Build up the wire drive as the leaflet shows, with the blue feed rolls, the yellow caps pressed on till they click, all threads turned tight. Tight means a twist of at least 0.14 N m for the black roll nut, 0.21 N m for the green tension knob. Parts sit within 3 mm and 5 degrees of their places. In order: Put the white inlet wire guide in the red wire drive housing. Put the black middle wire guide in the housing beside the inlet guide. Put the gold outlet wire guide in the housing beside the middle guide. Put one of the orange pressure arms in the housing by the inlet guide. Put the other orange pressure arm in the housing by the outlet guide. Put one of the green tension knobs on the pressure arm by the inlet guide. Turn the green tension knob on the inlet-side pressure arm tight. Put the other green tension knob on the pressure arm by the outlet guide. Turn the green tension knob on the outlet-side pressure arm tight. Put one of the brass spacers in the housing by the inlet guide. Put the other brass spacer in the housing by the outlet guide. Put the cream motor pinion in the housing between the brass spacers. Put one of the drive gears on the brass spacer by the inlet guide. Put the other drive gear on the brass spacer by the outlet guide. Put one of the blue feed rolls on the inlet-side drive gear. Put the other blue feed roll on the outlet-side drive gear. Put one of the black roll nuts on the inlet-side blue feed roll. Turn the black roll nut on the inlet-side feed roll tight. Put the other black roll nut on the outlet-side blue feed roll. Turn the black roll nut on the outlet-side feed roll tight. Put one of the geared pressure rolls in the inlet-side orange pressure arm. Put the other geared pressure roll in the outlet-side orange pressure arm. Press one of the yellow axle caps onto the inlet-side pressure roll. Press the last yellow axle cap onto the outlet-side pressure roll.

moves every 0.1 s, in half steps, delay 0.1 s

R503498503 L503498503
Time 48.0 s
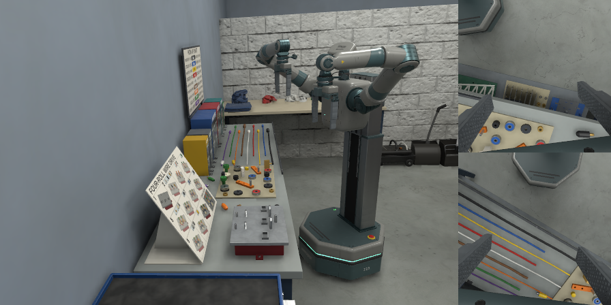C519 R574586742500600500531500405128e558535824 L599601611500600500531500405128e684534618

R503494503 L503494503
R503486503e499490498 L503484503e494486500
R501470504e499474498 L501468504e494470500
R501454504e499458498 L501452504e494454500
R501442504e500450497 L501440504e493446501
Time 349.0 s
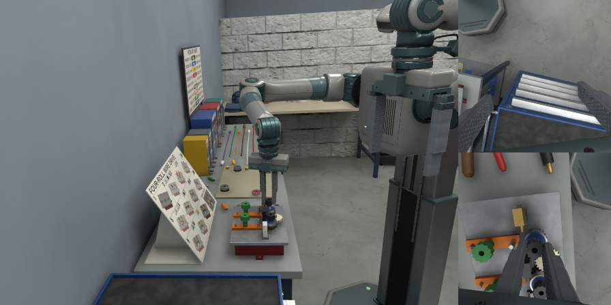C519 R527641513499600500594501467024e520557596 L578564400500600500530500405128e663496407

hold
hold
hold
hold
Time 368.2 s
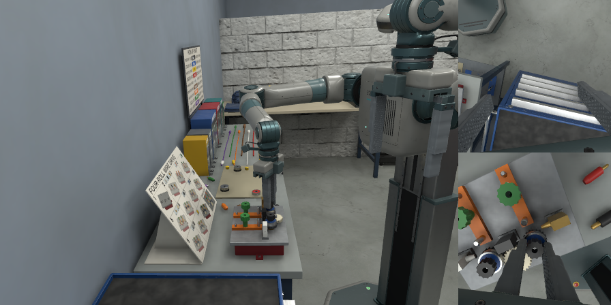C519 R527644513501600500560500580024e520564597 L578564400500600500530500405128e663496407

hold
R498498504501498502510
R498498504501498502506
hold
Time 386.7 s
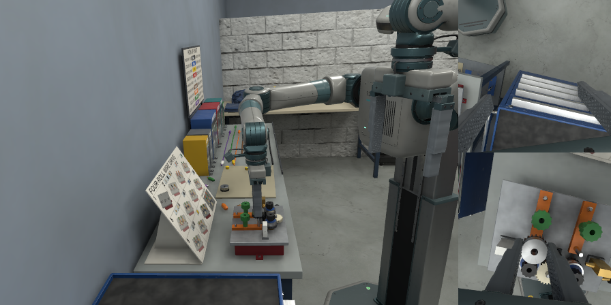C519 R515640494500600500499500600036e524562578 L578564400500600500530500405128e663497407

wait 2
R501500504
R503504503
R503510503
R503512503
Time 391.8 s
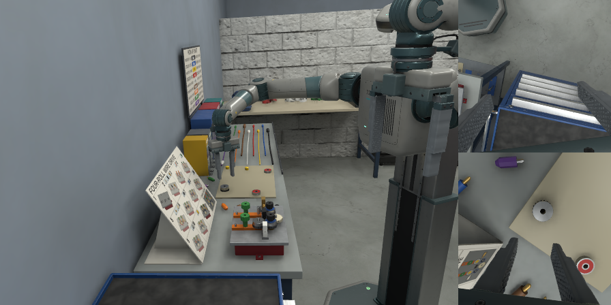C519 R487651597500600500593500537051e536566665 L578564401500600500530500405128e663496407

R487528561
R491522542
hold
hold
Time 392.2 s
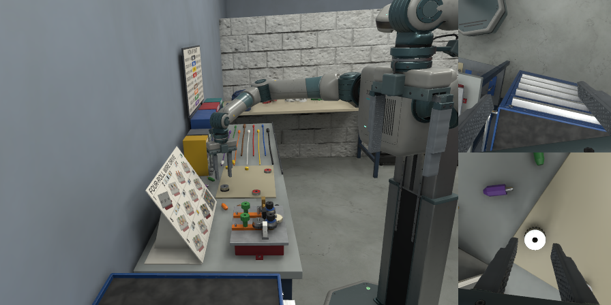C519 R484656606500600500593500536051e539568668 L578564401500600500530500405128e663496407

hold
R501498502
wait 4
R503498497e495492494
Re495492494
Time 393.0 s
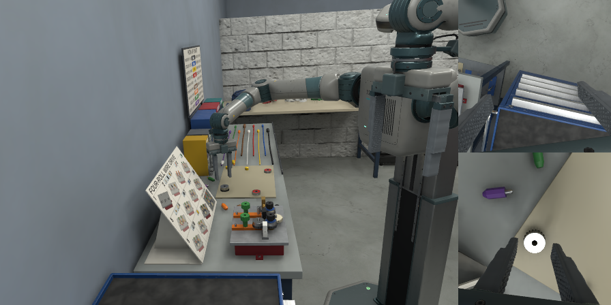C519 R484656606500600500593500536051e539567669 L578564401500600500530500405128e663496407

hold
hold
hold
R503518500
R504536499
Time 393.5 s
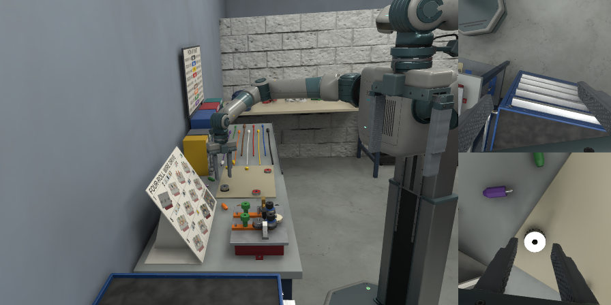C519 R484656606500600500593500536051e538567668 L578564400500600500530500405128e663497407

R504552499
R504556499
R503548500
R503536500
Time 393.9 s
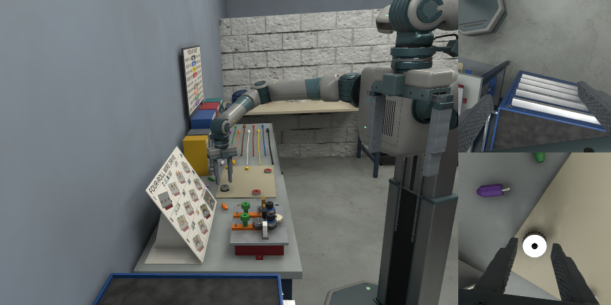C519 R485664605500600500593500536051e538571667 L578564400500600500530500405128e663497407

R501520502
R501508502
hold
hold
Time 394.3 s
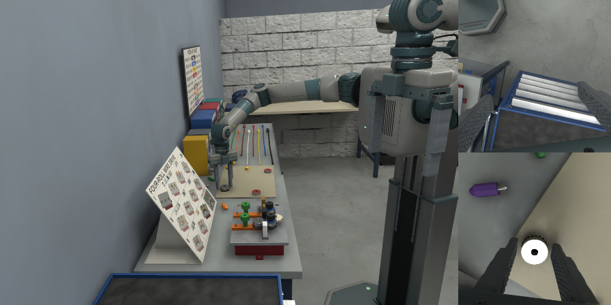C519 R485668605500600500593500536051e538572666 L578564401500600500530500405128e663497407

R503498500500500500460
R503498500500500500460
R503498500500500500464
hold
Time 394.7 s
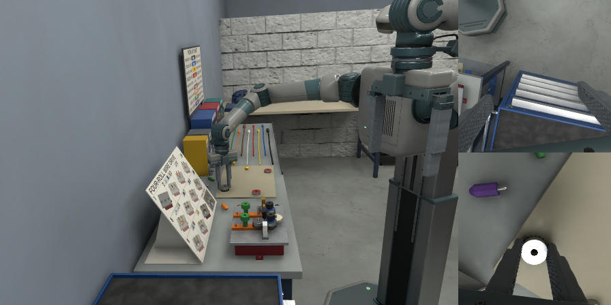C519 R485668605500600500593500536036e538572666 L578564401500600500530500405128e663497407

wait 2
R501474502
R503448500
R502406499
R507382489
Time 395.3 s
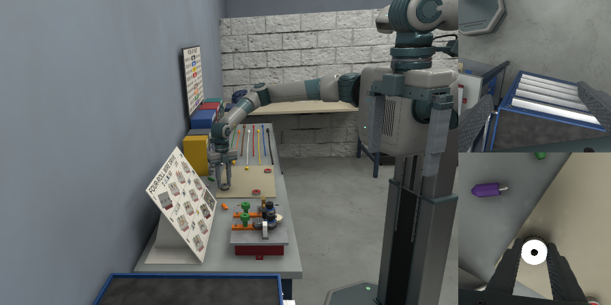C519 R485664605500600500593500536036e538569668 L578564401500600500530500405128e663497407

R516378454500490500500
R531394416500480500500e474456464
R544426379500464500500e460464437
R550450358500454500500
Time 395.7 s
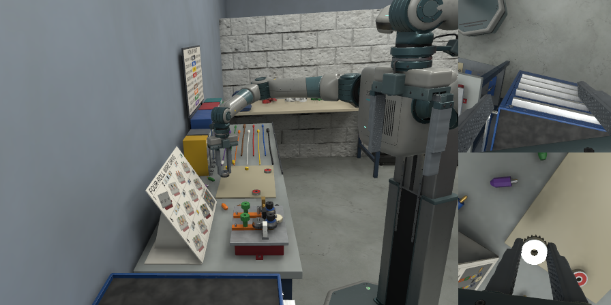C519 R488645597500600500591501542036e535562664 L578563401500600500530500405128e663496407

R554468351502448499500
R555472348499446498500
R556474350499444498500
R557474349499444498500
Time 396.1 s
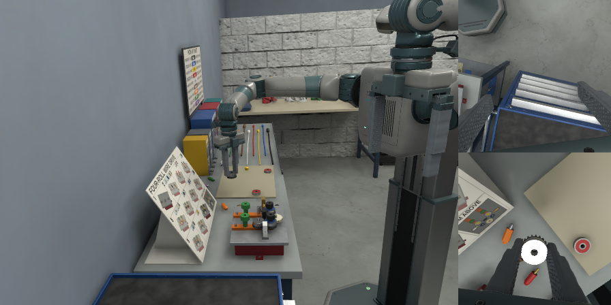C519 R496639571500600500574500567036e527560647 L578564400500600500530500405128e663497407

R557474349500446500500e461488371
R556472347498446501500e467486365
R555472348498446501500e474484362
R554474351498446501500e481490358
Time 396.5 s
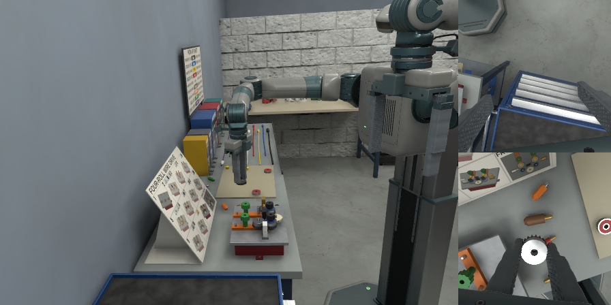C519 R505635545500600501548499587036e521557625 L578564400500600500530500405128e663496407

R552478358497448500500e489492364
R549484369497454500500
R539508398497468500500
R527532430
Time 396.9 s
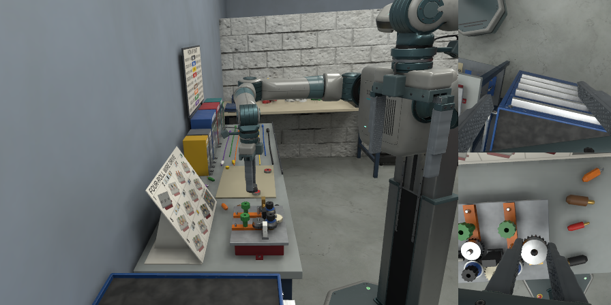C519 R514632521500600500521500598036e520556603 L578564400500600500530500405128e663496407

R515544466500494500500
R507540486
R503522497
hold
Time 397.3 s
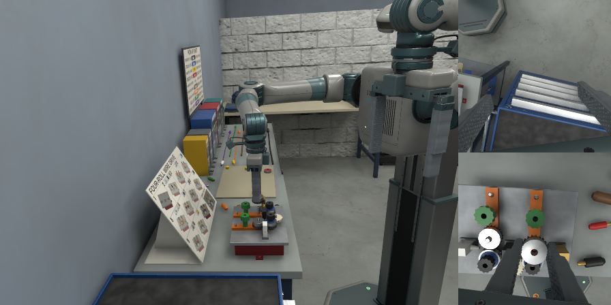C519 R516639514500600501516499599036e520561598 L578564400500600500530500405128e663496407

hold
hold
hold
hold
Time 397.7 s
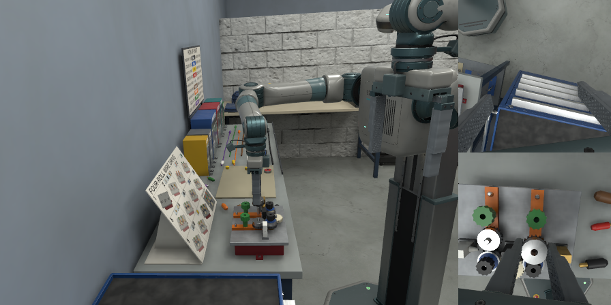C519 R516640513500600500516500599036e520561598 L578564400500600500530500405128e663496407

R501498504
hold
R501498507
hold
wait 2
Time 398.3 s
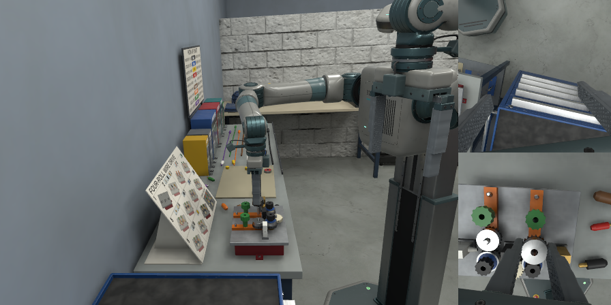C519 R516640514500600500516500599036e520561598 L578564400500600500530500405128e663496407

hold
R503502503
R503506503
R503510503
R501512502
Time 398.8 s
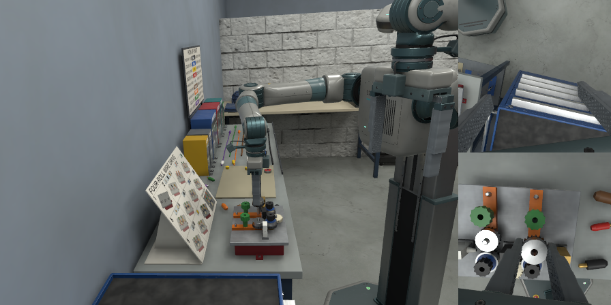C519 R516641514500600500516500599036e520562598 L578564400500600500530500405128e663496407

R501512502
R503512503
R503512503
R503512503
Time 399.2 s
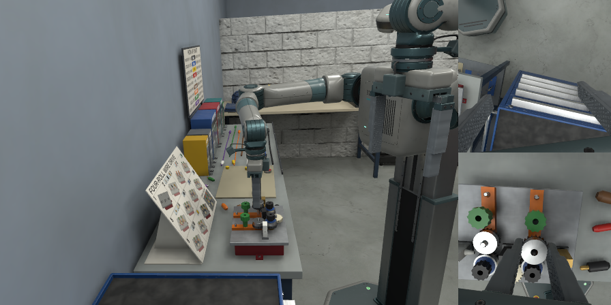C519 R516643514500600500516500599036e520563598 L578564400500600500530500405128e663496407

R501512504
R501512504
R503512503
R503512503
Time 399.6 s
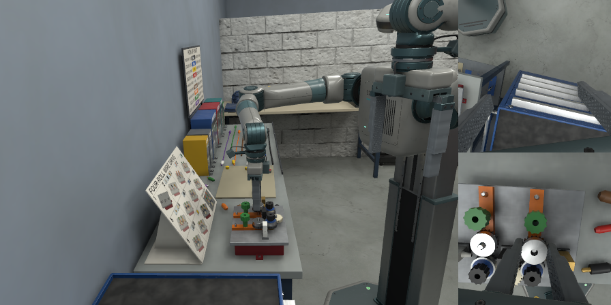C519 R516646514500600500516500599036e520565598 L578564400500600500530500405128e663496407

R503512503
R501512504
R501512504
R503510503
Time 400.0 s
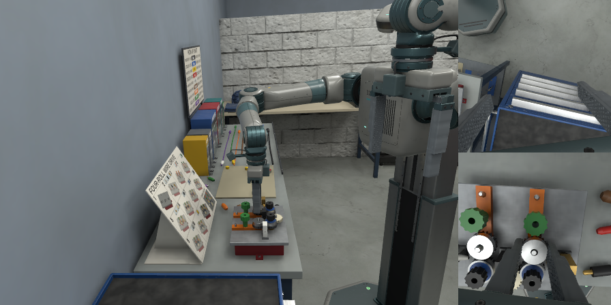C519 R516649514500600500516500599036e520566598 L578564400500600500530500405128e663496407

R503508503
hold
hold
R501502504500500500510
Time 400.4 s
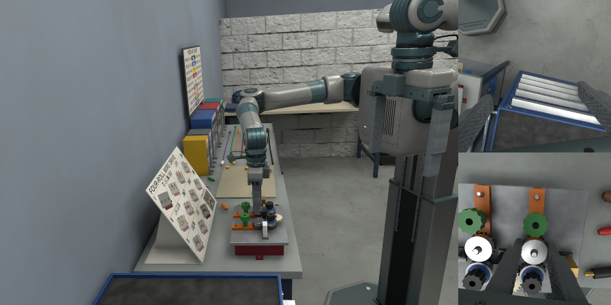C519 R516650514500600500516500599036e520567598 L578564400500600500530500405128e663496407

hold
hold
hold
hold
hold
